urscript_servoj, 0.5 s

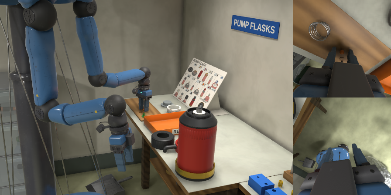R joints 15 -7 117 1 -101 -6, 412 -303 115, 17 -3 -99, -15 -99 0, 60. L joints 51 3 89 0 -92 2, 315 508 16, 0 0 -100, 80 -61 0, 37. Torso joints 688. Base. Camera 679 -1319 735, -18 93 -33, 98 19 2
servoj([0.2693, -0.1146, 2.0420, 0.0174, -1.7576, -0.1121]) # right
rq_move(93) # right
servoj([0.8938, 0.0541, 1.5580, 0.0005, -1.6127, 0.0272]) # left
rq_move(155) # left
set_torso([0.688])
set_base([0.000, 0.000, 0.0000])

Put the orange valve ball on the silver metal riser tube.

servoj([0.8934, 0.0553, 1.5551, 0.0004, -1.6117, 0.0275]) # left
rq_move(231) # left
